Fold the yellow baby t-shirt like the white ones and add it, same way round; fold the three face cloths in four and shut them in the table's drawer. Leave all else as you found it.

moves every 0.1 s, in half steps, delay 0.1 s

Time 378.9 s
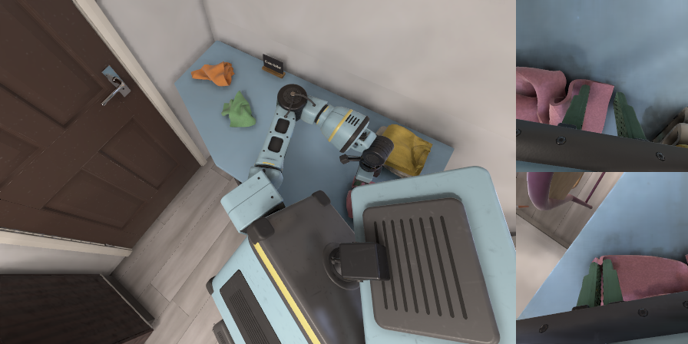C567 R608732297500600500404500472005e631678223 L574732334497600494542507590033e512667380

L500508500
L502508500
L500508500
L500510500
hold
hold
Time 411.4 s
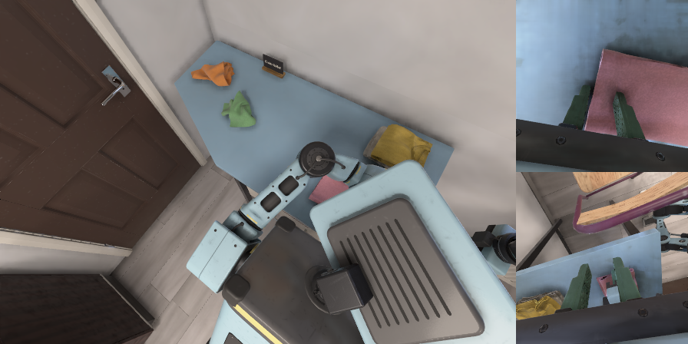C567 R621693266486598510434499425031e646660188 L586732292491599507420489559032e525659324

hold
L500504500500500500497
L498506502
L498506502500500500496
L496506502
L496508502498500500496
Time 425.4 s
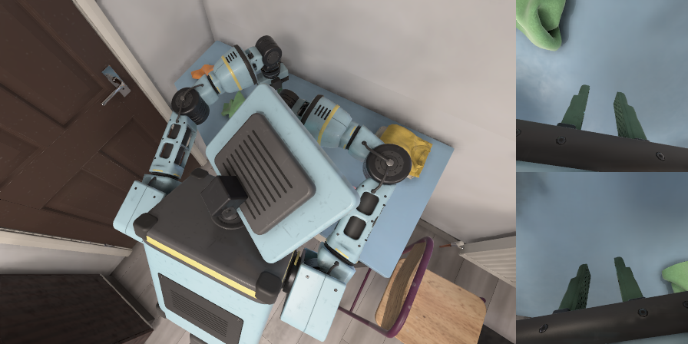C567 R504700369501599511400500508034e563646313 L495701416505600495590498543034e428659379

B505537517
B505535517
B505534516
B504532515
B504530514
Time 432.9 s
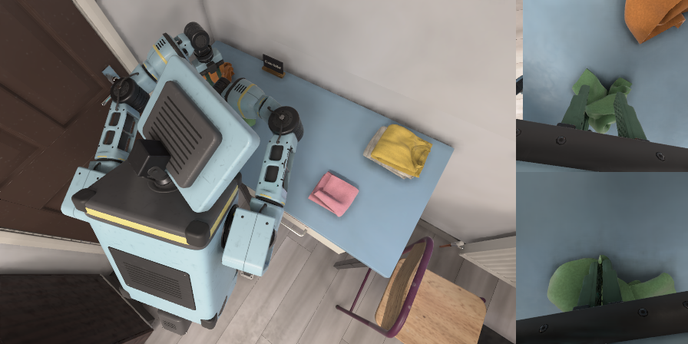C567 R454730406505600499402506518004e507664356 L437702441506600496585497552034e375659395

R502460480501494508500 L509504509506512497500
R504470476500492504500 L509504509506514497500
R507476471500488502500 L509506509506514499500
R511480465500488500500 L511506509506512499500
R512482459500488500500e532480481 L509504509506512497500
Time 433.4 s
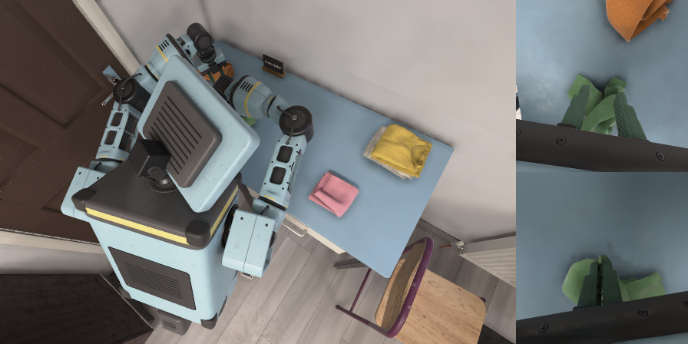C567 R455721400501600500400500510004e515660353 L440703443507600501591494541034e377660394

R514486453500488500500 L509504507506514497500
R516490448498488500500 L509504507506514499500
R517492444498488500500 L511504507506514499500
R517494444498490500500 L511504509506512499500
R511498465500494500500
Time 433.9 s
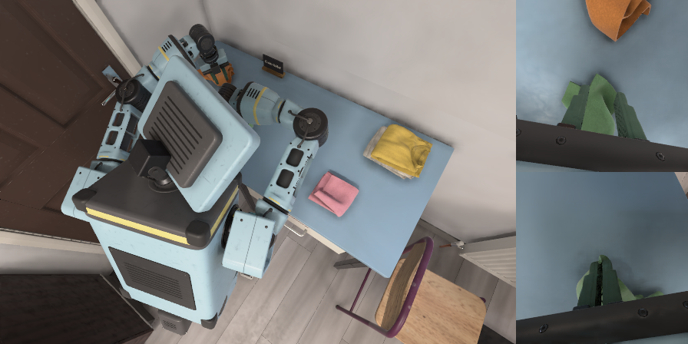C567 R459718386500600500400500499004e524656347 L442704445508600505595491529034e379661394

R505500488 L502502502502502500500
hold
hold
hold
hold
L500504498
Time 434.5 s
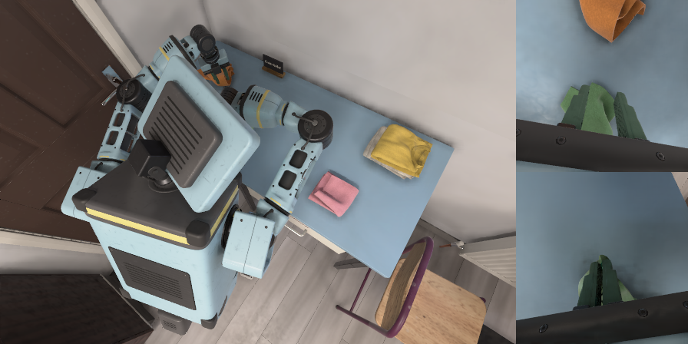C567 R461718383500600500400500498004e528656345 L443704446509599506596490527034e379661394

L505520490
L510538481498498500500
L512548477496498500500
L512550477
L512550477496500502500e502520502
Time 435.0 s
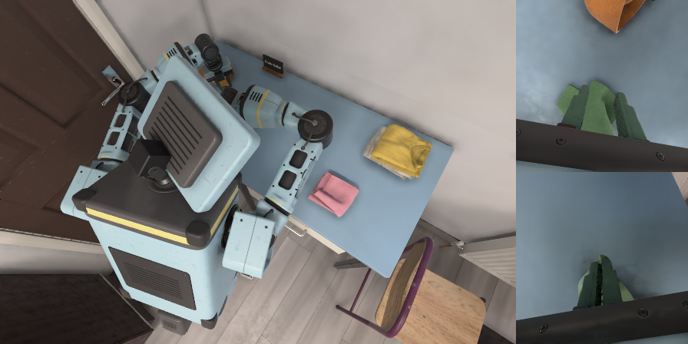C567 R461718383500600500400500498004e528656345 L445712442508600505596491528034e378665395

L514548479e504518500
L514548477496498502500e506520499
L512546479
L507530485498500500500
L504510496
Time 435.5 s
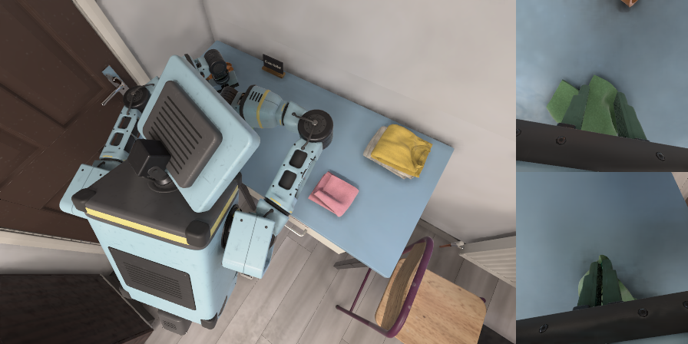C567 R461718383500600500400500498004e528656345 L448725436506600502595493529034e379670395

hold
hold
L500510498
L500522498
L500528498
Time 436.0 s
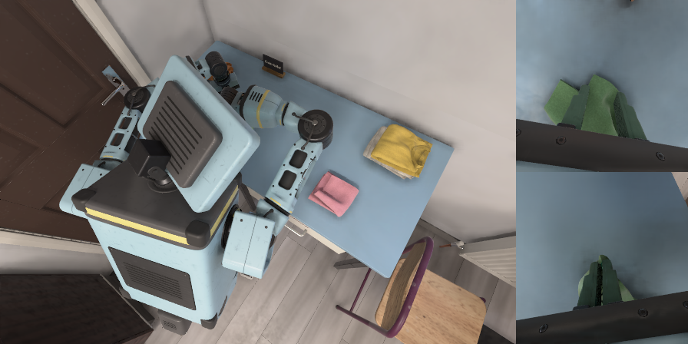C567 R461718383500600500400500498004e527656345 L449727435507600502595493529034e379672395

L502524496
L502514498
L500506500
hold
hold
hold
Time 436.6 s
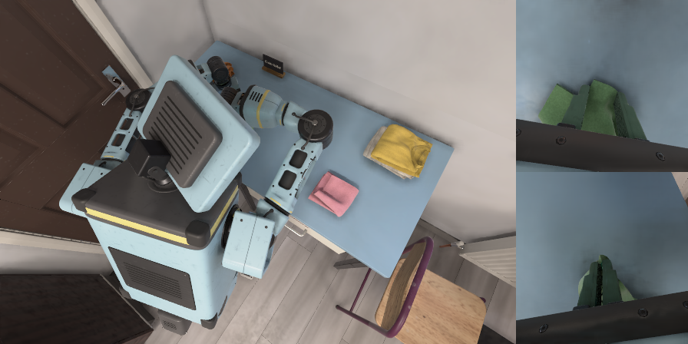C567 R461718383500600500400500498004e527656345 L449731435507600502595493529034e379674395

L500504500
L500506500
L500508500
L502508500
L502510500
L500510500
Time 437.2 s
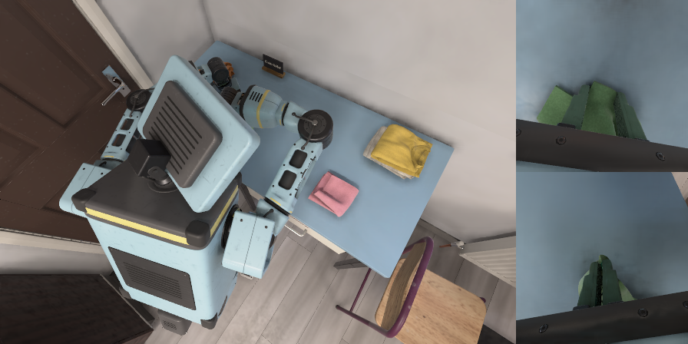C567 R460718383500600500400500498004e527656345 L449732435507600502595493529034e379675395

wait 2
L502508500500500500496
hold
L504510502
L506508501500500500496
L506508501
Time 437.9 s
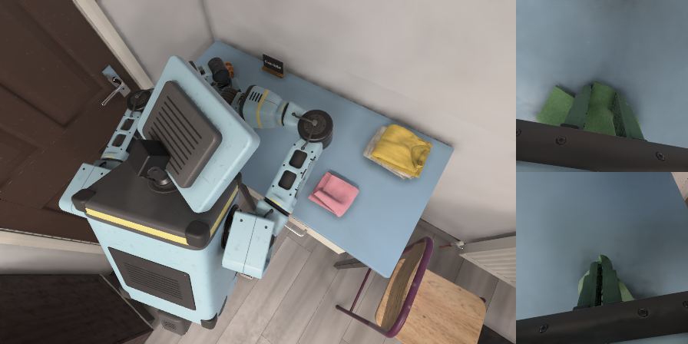C567 R460718383500600500400500498004e527656345 L449733435506600502596493529030e379675395

L504508502500500498496
L504508502
L504508502500500500496
L506508501
L506508501500500500496
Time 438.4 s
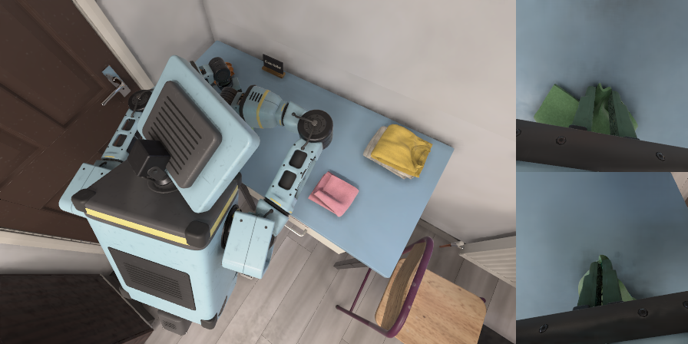C567 R460718383500600500400500498004e527656345 L450733435507600502595493529019e381675395

hold
L504508502500500500496
L506508501
L506508501500500500497
L504510502
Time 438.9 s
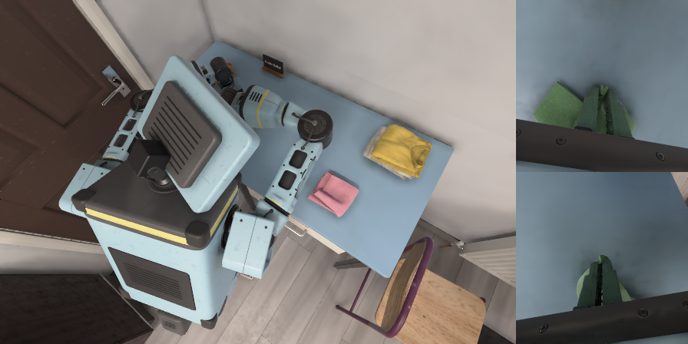C567 R460718383500600500400500497004e527656345 L451733435506600502595493529011e382676394

L504508502500500500497
hold
L502508502
hold
hold
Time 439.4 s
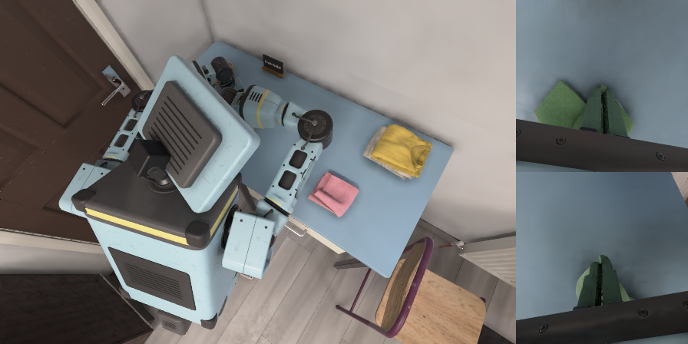C567 R460718383500600500400500497004e527656345 L452733436506600502595493529004e383676394

R508486501500488500500 L500470500498498500500
R518472502502476500500 L498430498494496503500
R524462502504472502500 L496406498492496505500
R526458502504472502500 L496410496492496505500
R531454505504472502500 L496414496494496505500
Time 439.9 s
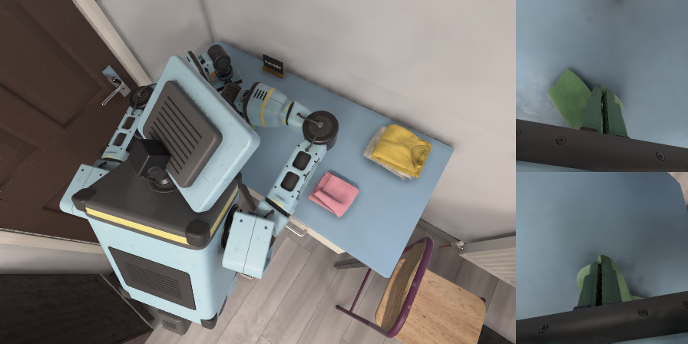C567 R464711383500600503402500481003e530654343 L452718436505600498595496531004e385670394

R531450507504470502500 L494416497494494505500
R533444507504468502500e513492487 L491418493494482503500e509450491
R537436509504466502500e518476476 L487420489494468499500
R541428510504464502500e518468472 L482424483496464498500
R543422512504462502500 L478428478496464498500
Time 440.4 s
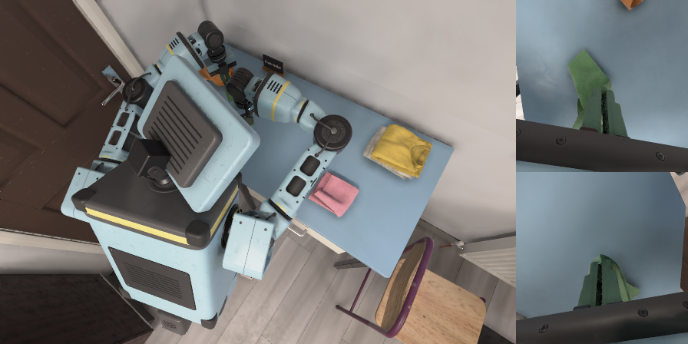C567 R474696386497600506412500453003e536650337 L449696434504600494588499548004e387657392

R543422514504462502500 L478428474496462496500
R542428516504464502500 L478434474494462497500
R540434517502464502497 L482438474496464498500
R536440517500464502500 L486442473498466498500e474468496
R534444517502466502500 L489442471498466498500e477466494
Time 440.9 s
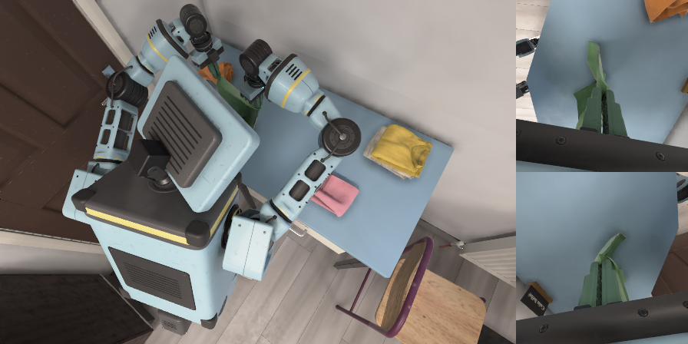C567 R485677390492599507433500426002e540645332 L444678427508599493567499574004e379650392

R532446517502466500506 L491446469498466498500e481470494
R532448519502466500500 L493448466498466498500e483472493
R532452519500466502500 L495450464498466498500
R530456519500466502500 L499454462498466498500
R526460520502468502500 L499462464498470496500
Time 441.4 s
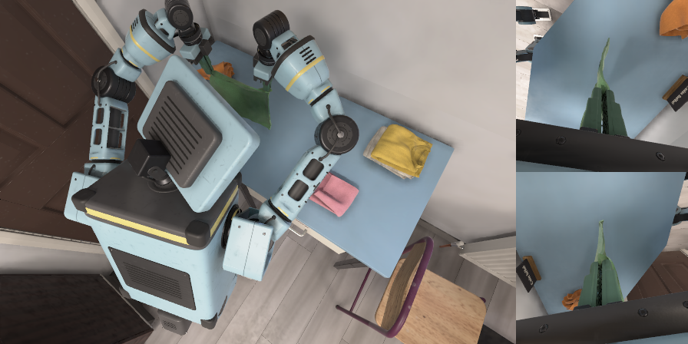C567 R494662395488599505459499409003e537642333 L442664418512599495540499591004e373641390

R515476513502480500500 L500476478498480498500
hold
hold
L500500500
hold
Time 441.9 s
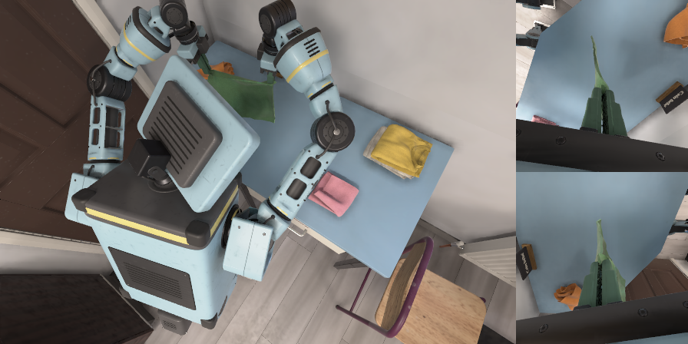C567 R496658397487599504470500404003e534640334 L442659414513599496529500596004e371639389

hold
hold
B501500492
B502499476
B503498459
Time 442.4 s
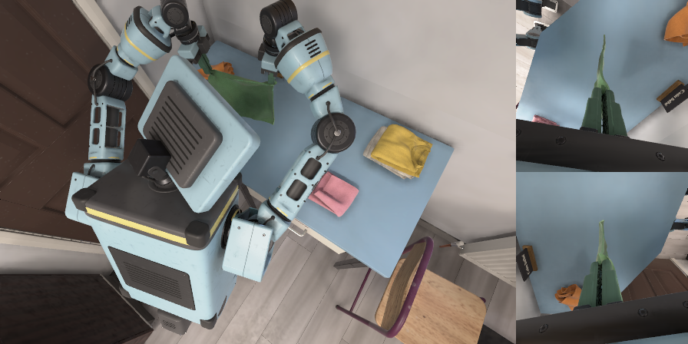C567 R498658396487599504469500405003e535640333 L444659414514599496531500595004e372639390

R504500500 B504497445
B504497437
B504497434
B504497437
B504497447
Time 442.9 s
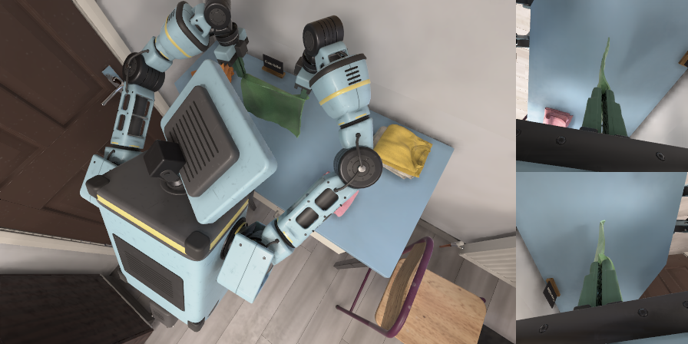C567 R524658377488599507449500414003e546640310 L475659406512599493551500586004e398639398

B503498460
B502499477
hold
hold
hold
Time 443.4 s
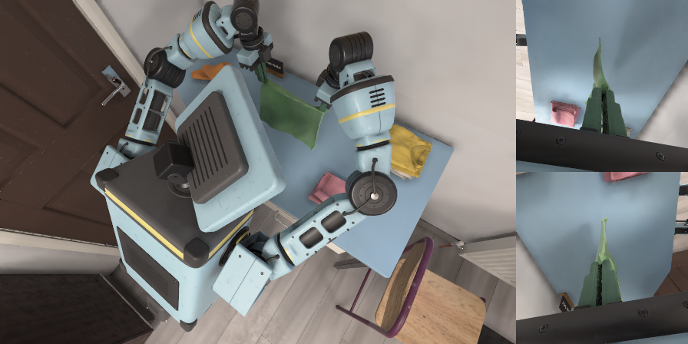C567 R535658366489599508441500420003e550640294 L489659400511599492559500581004e415639400

hold
hold
hold
hold
hold
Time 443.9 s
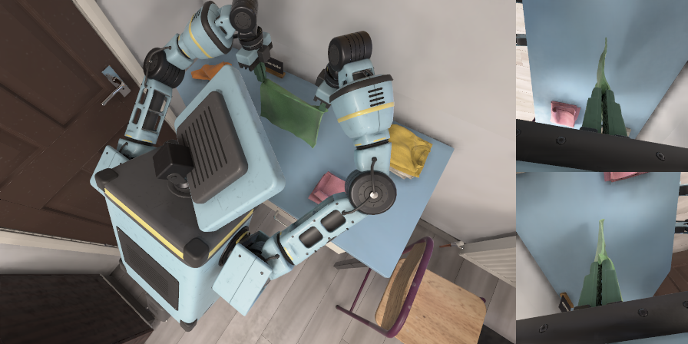C567 R535658367489599508441500419003e550640295 L489659400511599492559500581004e414639400

hold
hold
hold
hold
hold
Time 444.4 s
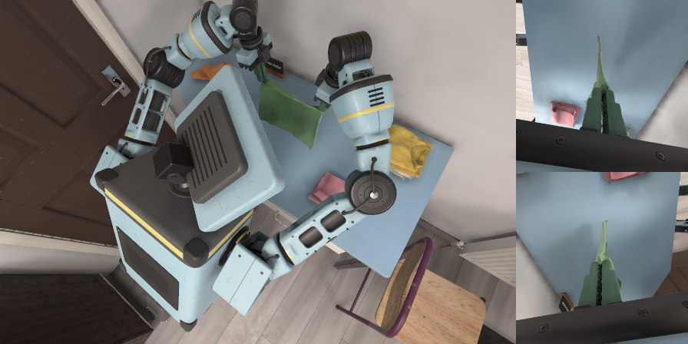C567 R535658367489599508441500419003e550640295 L489659400511599492559500581004e414639400

hold
hold
hold
hold
hold
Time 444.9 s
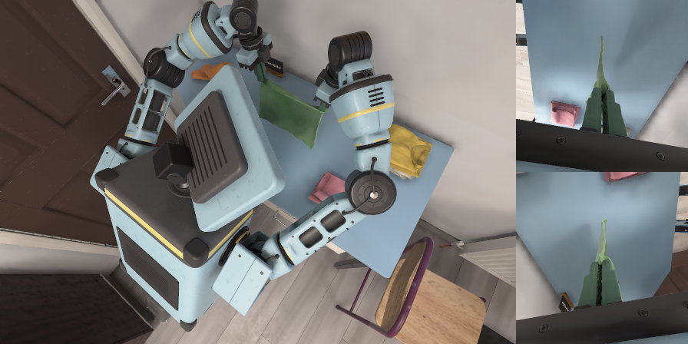C567 R535658367489599508441500419003e550640295 L489659400511599492559500581004e414639400

hold
hold
hold
hold
hold
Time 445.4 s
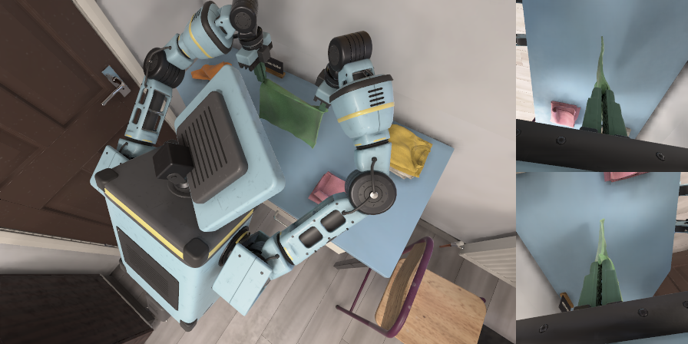C567 R535658367489599508441500419003e550640295 L489659400511599492559500581004e414639400

hold
hold
hold
hold
hold
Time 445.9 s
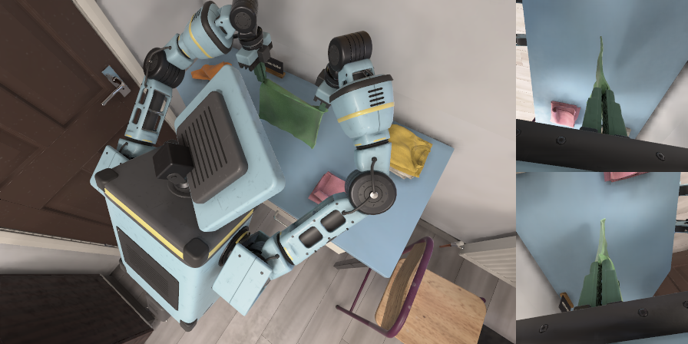C567 R535658367489599508441500419003e550640295 L489659400511599492559500581004e414639400

hold
hold
hold
hold
hold
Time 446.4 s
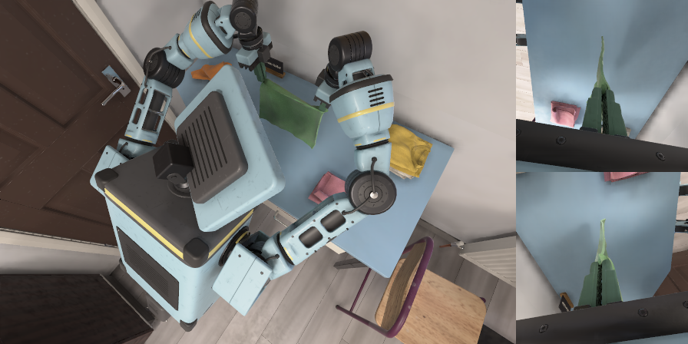C567 R535658367489599508441500419003e550640295 L489659400511599492559500581004e414639400

hold
hold
hold
hold
hold
hold
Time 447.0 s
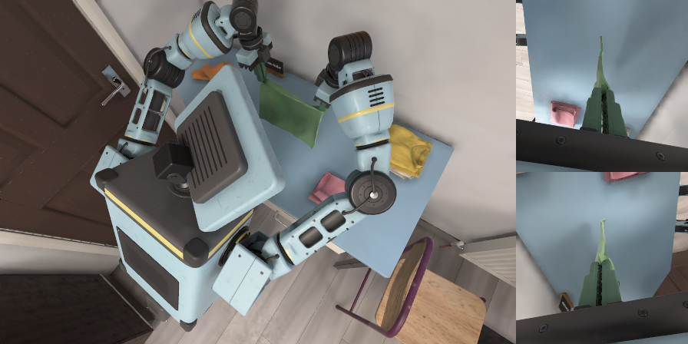C567 R535658367489599508441500419003e550640295 L489659400511599492559500581004e414639400

hold
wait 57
R498524498500500498500e505506488 L498522498502500500500
R497550494501500494500e514512479 L496544496506500501500e481508508
R495556490501502494500e518518476 L491550493506500501500e475506512
R491544485502502496500 L489540487506500499500
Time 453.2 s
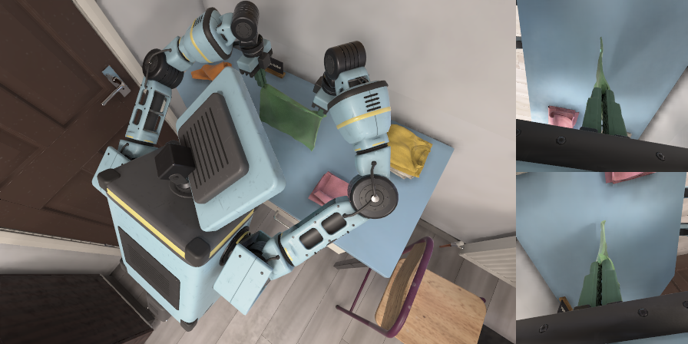C567 R534665366492599508441502419003e552642293 L489665400511599495559498581004e412641401

R484540477504502496500 L482540479506500497500
R479534472505500493500 L477534472508500495500
R473530462507500493500 L471528462508500495500
R466530455508502495500 L466528455508500495500
R466530453 L466530453e467504511
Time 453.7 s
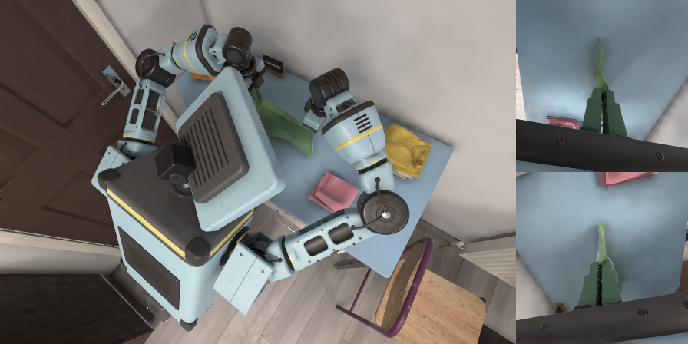C567 R529675358498599514440510420003e557646284 L483675392514599501558491581004e404644406

R466532453 L466534455e473504508
R466536455e511508469 L466536455
R466540455 L466540455
R466542453498498502500 L466542453498500502500
R466546455494498503500 L466544455494500503500
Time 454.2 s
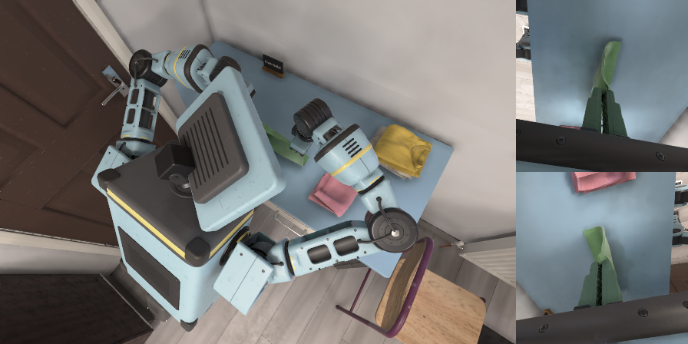C567 R519685345498599515440510421003e561649275 L473685380515599502558489581004e397646409

R468548455494500505500 L468548455494502505500
R466552455494500505500 L468552457494502505500
R468554455494500505500 L468556457494500505500
R470552458494500505500 L468554459494500505500
R482534476 L480534474
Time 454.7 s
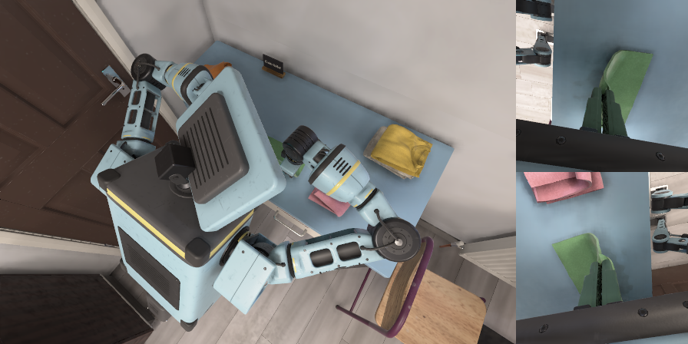C567 R511698333494599510440505420003e564655271 L464699367511599498559495581004e395652411

hold
R500500500
hold
hold
hold
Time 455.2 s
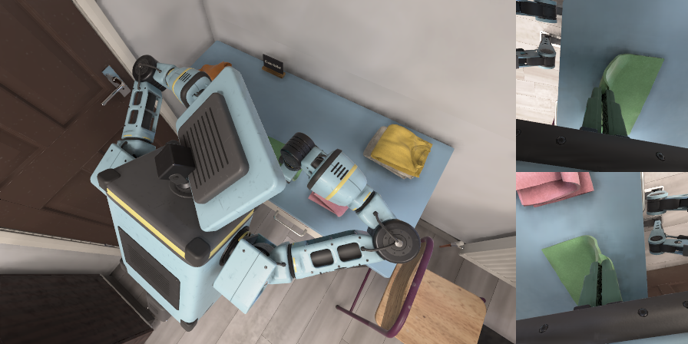C567 R509701331493599509440503420003e564657270 L463701365510599497559496581004e395654411

hold
hold
R509508513494496505500 L507508509492500505500
R516516527487494509500 L512516521487498509500
R523520536483494512500 L517520531483498512500
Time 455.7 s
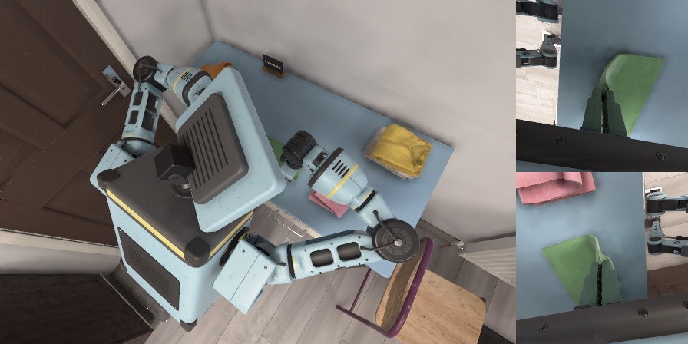C567 R510702333491599506442500419003e564658270 L464702366508599493559501581004e395655412

R526520540481494512500 L519520534483498512500
R526522542481494512500 L521522536481500514500
R524522544481494512500 L522524540481500514500
R524528544481496512500 L522526540481498514500
R524532542481496512500 L519530538483498514500
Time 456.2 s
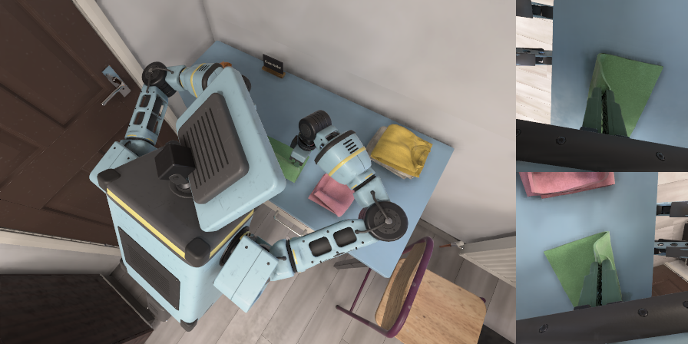C567 R517708344480597487447478418003e563663281 L469708376496597476557522580004e398662413

R523534538481496510500 L519534534483500514500
R519536536481496510500 L517536533483500514500
R517538533481496508500e478514548 L515538529485500513500
R514538527483496508500 L512540525485500513500
R512536523485496507500 L510538519487500513500
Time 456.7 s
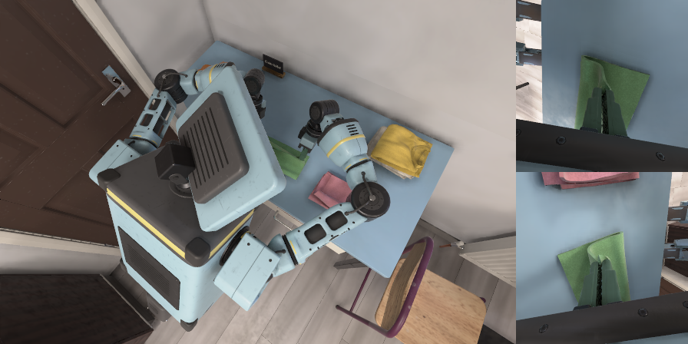C567 R522718354471591469453459422003e558669295 L474718385484591461552541575004e405671412

R512536517485496507500 L507536515487500511500
R509532515488498503500 L507532513491500509500
R507530511492500501500 L507528511497500506500
R505524508 L505524508498500504500
R503520506496500500500 L503520506498500504500
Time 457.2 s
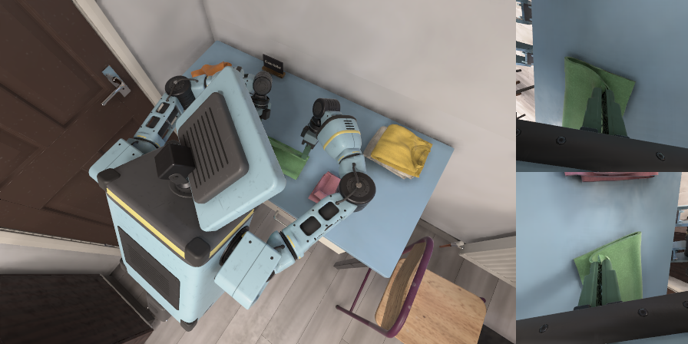C567 R524726358468585459457448426003e552674304 L476726389477585454548552571004e411677409

R502512504 L502512504
hold
hold
hold
R496500496500498500500 L495500494
R493500491 L491500489500498500500e486496505
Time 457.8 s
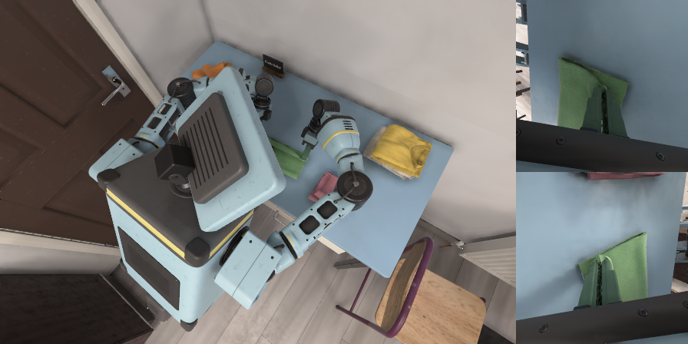C567 R525729359468585458457447427003e551676306 L476728389476585453548553570004e413679409

R491498489500498500500 L489498485e484496505
R493498491 L491498487500498500500e486496505
R495498494498498500500 L495500492
hold
hold
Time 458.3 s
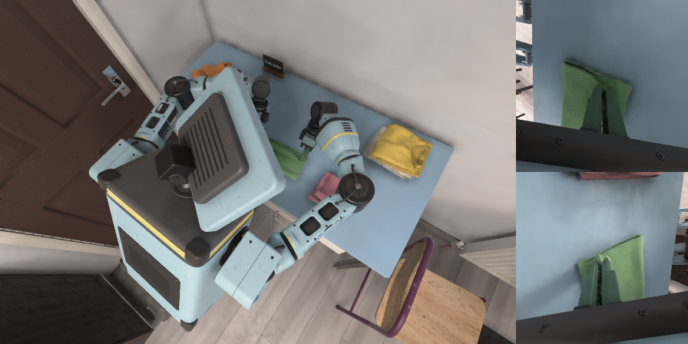C567 R523728357469585457458447426003e552676304 L474728386476585453547552571004e410678410

L498500500
hold
R500502500502500500510 L500500500500500500506
R500500502504500498507 L502500500502500498500
R502498502506500497508 L502498502506498495512
